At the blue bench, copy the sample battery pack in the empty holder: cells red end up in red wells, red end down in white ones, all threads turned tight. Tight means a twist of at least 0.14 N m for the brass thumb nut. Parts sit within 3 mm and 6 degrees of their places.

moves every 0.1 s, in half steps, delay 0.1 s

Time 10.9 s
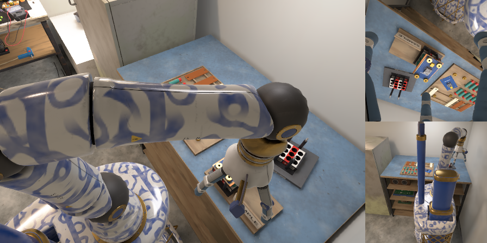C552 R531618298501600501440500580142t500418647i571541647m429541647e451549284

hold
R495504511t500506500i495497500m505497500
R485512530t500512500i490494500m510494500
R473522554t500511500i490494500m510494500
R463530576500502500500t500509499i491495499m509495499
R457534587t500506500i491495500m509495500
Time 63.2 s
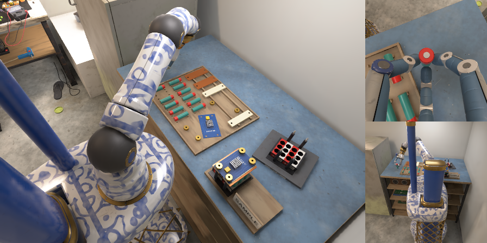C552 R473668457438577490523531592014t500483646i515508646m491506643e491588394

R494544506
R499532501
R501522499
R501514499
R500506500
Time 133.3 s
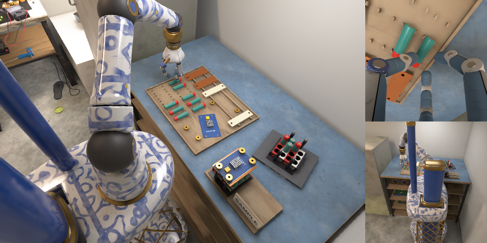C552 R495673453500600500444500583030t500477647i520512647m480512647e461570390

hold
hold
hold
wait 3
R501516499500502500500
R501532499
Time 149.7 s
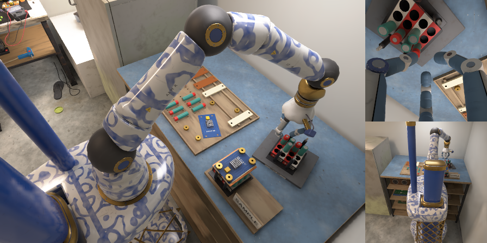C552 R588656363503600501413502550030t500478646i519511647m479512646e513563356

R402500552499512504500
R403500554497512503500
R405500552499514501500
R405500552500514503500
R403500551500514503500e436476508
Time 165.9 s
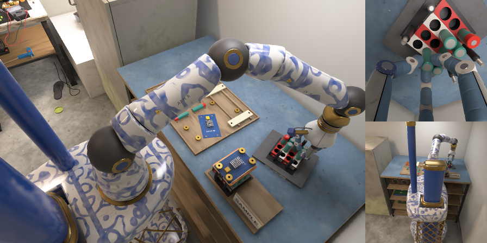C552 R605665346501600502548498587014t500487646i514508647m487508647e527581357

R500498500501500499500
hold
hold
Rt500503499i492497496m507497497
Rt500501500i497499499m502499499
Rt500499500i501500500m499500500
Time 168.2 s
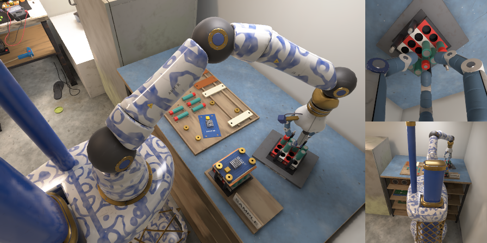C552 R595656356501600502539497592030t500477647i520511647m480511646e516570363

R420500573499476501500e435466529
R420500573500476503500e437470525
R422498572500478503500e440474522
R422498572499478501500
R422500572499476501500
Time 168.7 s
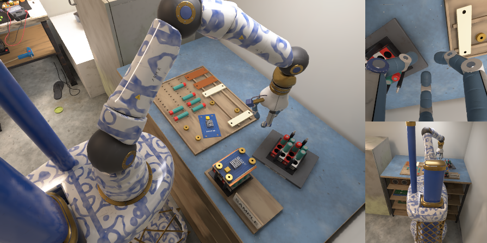C552 R573656376501600502518498598030t500477647i520511647m480511646e497561371

R422500572499476501500
R423500570500478500500e445486511
R422500572500478500500e446488512
R422498572499476501500e451490511
R422498572499476501500e455494509
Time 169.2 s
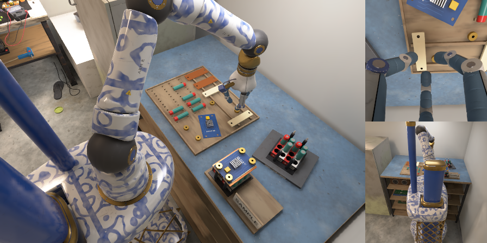C552 R554656394501600501498499600030t500477647i520511647m480511646e482556374

R422500572501478501500e456496508
R422500572501478501500e458500509
R422500572499476501500
R425500572499476501500
R423498570500478500500
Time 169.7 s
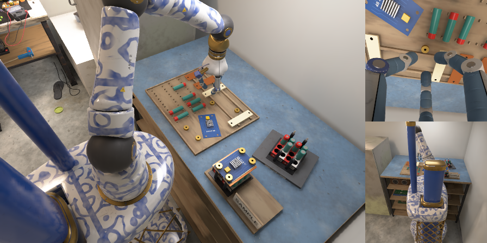C552 R530656417500600501474499596030t500477647i520511647m480511646e469555376

R422498572500478500500e463510515
R422500572500476500500e465514519
R425508572501476501500e471518522
R429518568501476501500e475524523
R443544550500482500500e483532529
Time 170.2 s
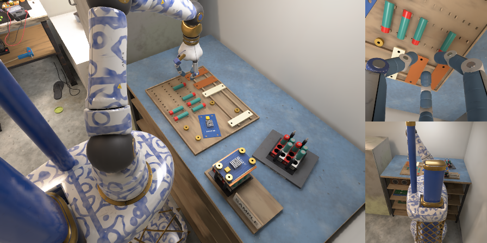C552 R509656437500600500453500588030t500477647i520511647m480511646e460558381

R462566533500490500500e489536531
R483572517e498534528
R494568506e503530523
R501540499
R501512499
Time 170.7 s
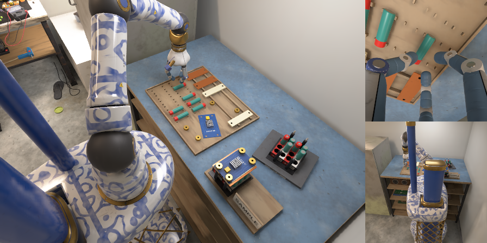C552 R500672445500600499445501584030t500477647i520511647m480511646e458568389

hold
hold
R500516500
R500532500
R500536500
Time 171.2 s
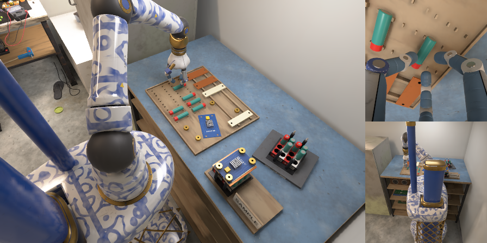C552 R500675445500600500445500584030t500477647i520511647m480511646e458569390

R501528499
R501516499
hold
hold
Rt500504500i498499500m501499501
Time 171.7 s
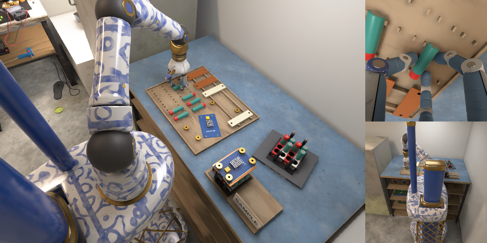C552 R500681445500600500446500584029t500477647i519511646m481511646e459572392

Rt500506500i496498500m503498501
Rt500501499m503498500
R499502501t500500499i496497500m504497500
Ri496497500m505497500
Ri496497500
Ri495497500m505497500
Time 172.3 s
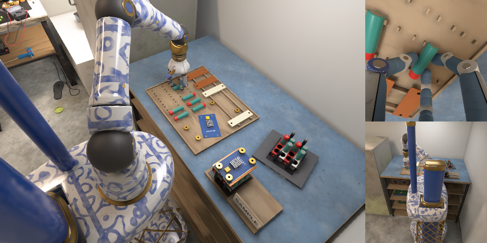C552 R500681445500600500446500584023t500477647i515509647m485509647e459572392

R499502499i499499499m506497499
Rm506496499
Rt500504499i496497498m503498498
Rm501498499
hold
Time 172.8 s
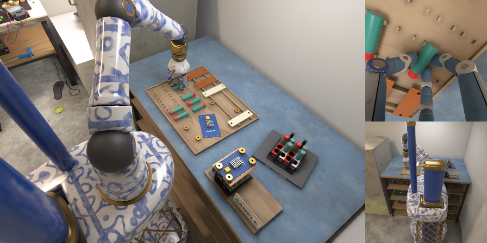C552 R500681445500600500446500584018t500477647i512508646m489508647e459572392

Ri498497499
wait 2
R499468499
R496436499500500503500
R486432495496500507500i498497499m502498499e494472480
R473450493490500513500e497488492
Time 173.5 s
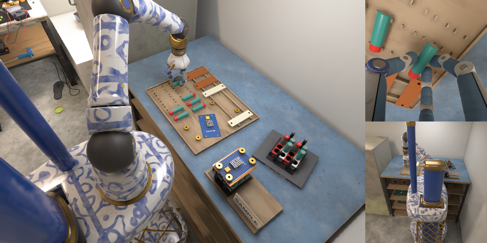C552 R499672445499600500445499584018t500477647i511508646m489508647e459568389

R459472494485500521500e510502501
R449488489481500529500e520516511
R446496487479500533500e523522517
R442500485479500533500e521526518
R442500485478500534500e520530520
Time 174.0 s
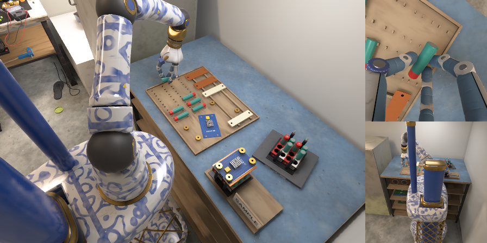C552 R486667442476596485445500584017t500477647i510508647m489508647e461569390

R440502487478500534500e522534521
R440502487479502533500
R440502484479502533500
R439502485478500534500
R440506487478500534500
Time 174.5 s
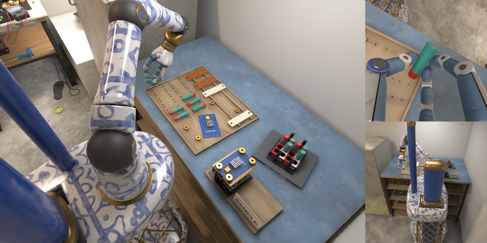C552 R469667437449580468446500584017t500477647i510507647m489508647e466576394

R447512488479500533500
R456520488481500529500
R469534492488502519500
R480544495
R491530497
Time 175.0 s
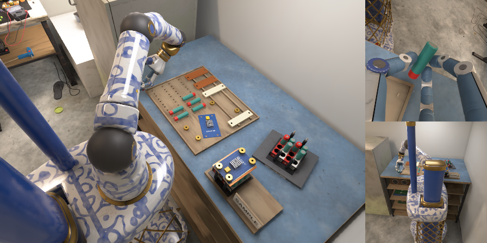C552 R456672434433560457446500584017t500477647i510507647m489508647e470588399

hold
hold
R501500499
hold
hold
R503510503500500503500
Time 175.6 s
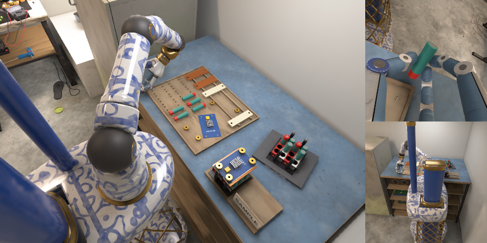C552 R456675434433560457446500584017t500477647i510507647m489508647e470590400

R506520506499500504500
R510516507
R510506507
R509500506499500499500
R509498506496500499500
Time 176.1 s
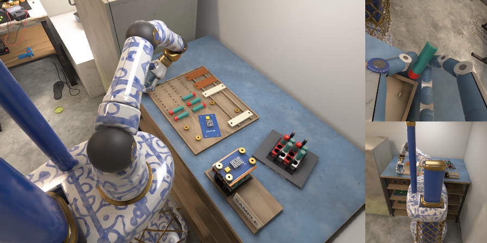C552 R457678435432559457446500584017t500477647i510507647m489508647e472595401

R510498507496500499500
R511498508496500499500
R510500510494500497500
R509502508494500497500
R509502506496500499500
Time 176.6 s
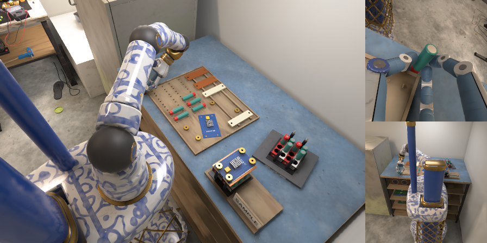C552 R460678438433558454446504584016t500477647i510507646m490507646e474600402

R507502504497500500500
hold
R501500501
hold
hold
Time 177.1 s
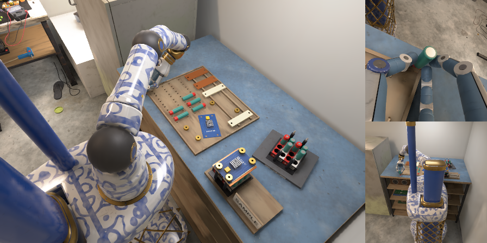C552 R461678439433557452446507584016t500477647i510507646m490507646e475603403

R499498499511500486500t500501499i499498499e469460498
R497494497521498470500t500501500i499500500m499500500
R494486494525498466500t500499500i501501500m499501500
R498482493525498466500t500498500i502501500m498502500
R498482493525498466500t500497500i503501500m498502500
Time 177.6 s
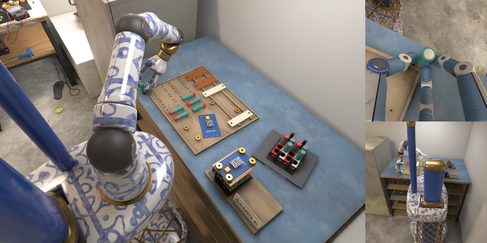C552 R461677438446575462447505585017t500476647i510508647m490507646e466590400

R496480493526498464500t500497500i505502500m496502500
R496480490526498464500t500500499i507503500m493503500
R496482490525498466500t500503499
R494484492524498464500t500504500m496502501e436444449
R494484492524498464500m498501501e434450447
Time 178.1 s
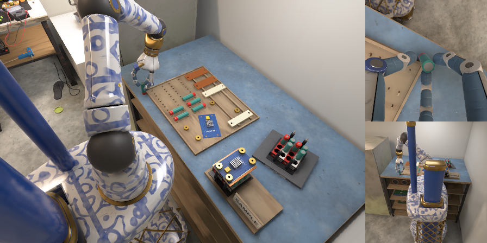C552 R461673437471594481447502585027t500475646i517511646m484510646e451568388

R494488492525498466500i501500500e438456446
R496492493524498467500t500503500i498498500m502498500
R496496496515498479500t500506500i496497500m504497500
Rm505497500
R501500501t500506500i496497500m505497500
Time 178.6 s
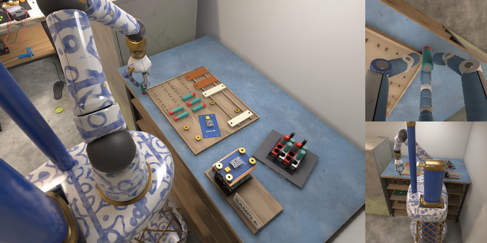C552 R461671436499600501446499584021t500482647i516509647m484509647e437557376

Rt500506500i496497500m505497500
Rt500506500i499500500m501500500
Rt500503498i496498498m504498497
Rt500505496i492495495m509495494
R499498499t500504497i491494495m509494495
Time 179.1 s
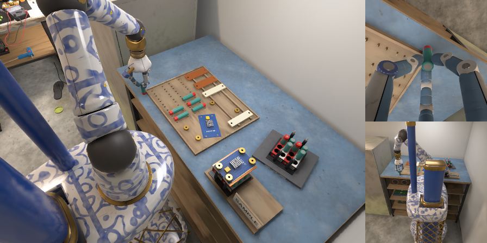C552 R461671436500600501446499584015t500486647i515509647m487508647e437558376

R499486499i492496496m508495496
R499472499m507496497
R499464499
R499468499499500499500
R500480500
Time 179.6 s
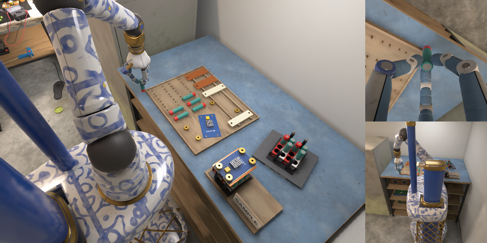C552 R461666436500600501446499584014t500486646i514508646m487507646e437555373

hold
hold
hold
hold
R500464500
R503430497
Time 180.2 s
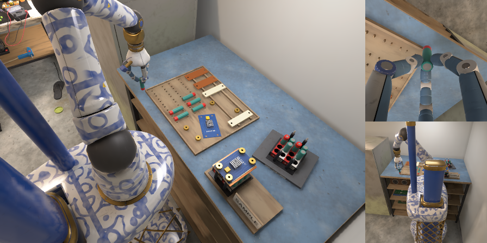C552 R461663435500600500446500584014t500486646i514508646m487507647e437554372

R517412488500504500500e512466459
R536416477500508500500e518466456
R560444461500514500500m508497497e526470461
R583476446497520500500e532476470
R591494441497522500500e535480478
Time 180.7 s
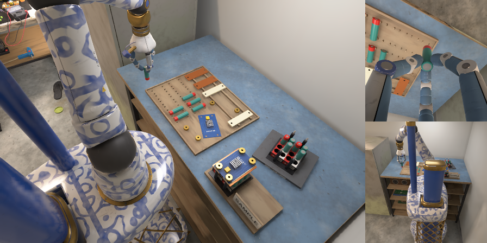C552 R468644430500600501451499587014t500486646i514508646m487507647e442546361

R592500439499522499500e532484481
R592500439500522500500e532488484
R591500441500522500500e531490488
R591500441497522500500
R591498441497520500500
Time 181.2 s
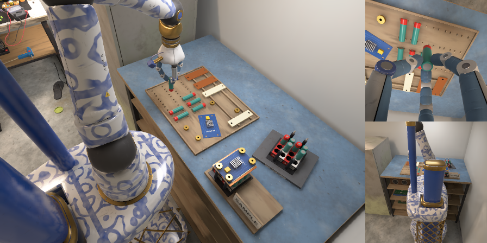C552 R496644412499600501472499596014t500486646i514508646m487507647e451541356

R591500441499522499500
R591500441499522499500
R591500441499522499500e528506511
R591500441499522499500e529510517
R591500441499522499500e534510519
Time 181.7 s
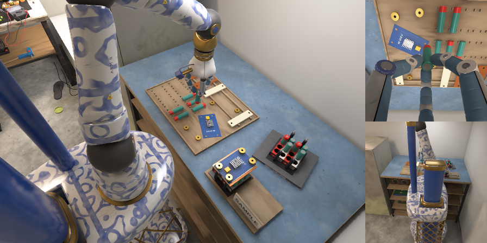C552 R521644395499600500493500600014t500486646i514508646m487507647e460541356

R592498439499522499500e543512522
R593500442500520500500e547516523
R590500442500520500500
R591500441499522499500
R591500441500522497500
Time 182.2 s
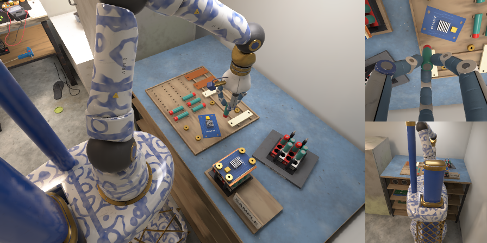C552 R546644379498600500513501599014t500486646i514508646m487507647e473545362

R591500441500522497500
R592498439499522499500e570534515
R594500441499522499500e574540510
R593500442501522499500e576540499
R591500441501522499500e578542492
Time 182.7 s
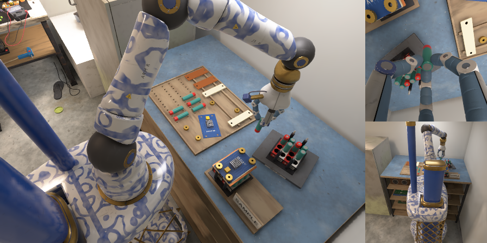C552 R571644362498600499533501594014t500486646i514508646m487507647e492554366

R592500439500522497500
R592500439500522497500
R588502441499522499500
R576520451499518499500
R559540465501514499500
